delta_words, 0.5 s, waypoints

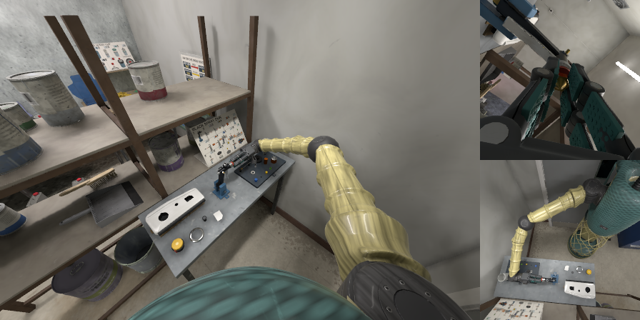R -33 642 697, -69 -1 -72, 32 -90 -30, 14. Base. Head -19 42. Camera 801, 0 67 74, 100 0 0

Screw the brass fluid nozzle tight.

R away 1 tipnear 42 ccw 1 tipright 45 close 14 B500500500
